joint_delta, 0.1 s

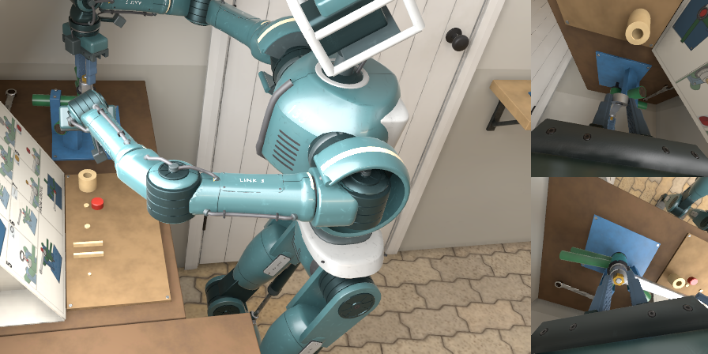R joints 76 63 -65 87 -97 102 166, 483 -408 164, 0 0 -100, -58 81 0, 27. L joints 87 -5 -95 63 112 -43 149, 484 -237 148, 0 -71 -70, 100 1 -1, 27. Torso joints 426. Base. Camera 496 950 1040, -27 -72 -64, -96 22 16

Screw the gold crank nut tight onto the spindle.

R500500500497501500493500 L500500500500500500499497 B500500500
